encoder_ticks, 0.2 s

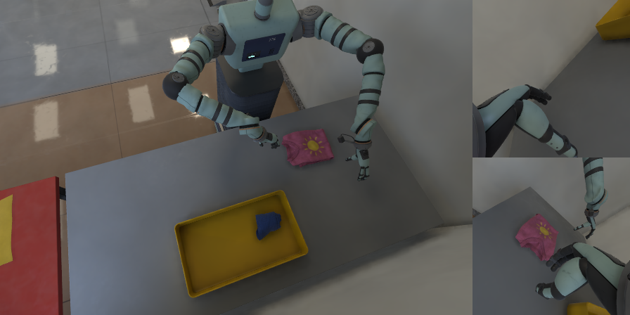R joints 99 64 -94 103 123 -41 -11, 513 -105 133, 0 0 -100, 34 94 0, 34, tips 12 16 104, 18 62 105, 4 63 105. L joints 107 45 -120 64 89 -31 69, 729 220 121, 14 -1 -99, -99 0 -14, 81, tips 13 11 103, 18 -89 104, 3 -90 105. Torso joints 214. Base. Camera 863 -404 998, -36 16 -92, 31 95 4
3172,2779,976,3222,3442,1578,1920,34,12,16,104,18,62,105,4,63,105,3269,2565,683,2777,3057,1691,2832,81,13,11,103,18,-89,104,3,-90,105,214,0,0,2048

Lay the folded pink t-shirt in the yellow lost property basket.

3171,2780,977,3222,3443,1578,1918,34,12,16,104,18,61,105,4,63,105,3270,2564,683,2777,3057,1690,2834,81,13,10,103,18,-88,104,3,-90,105,214,-10,47,2048
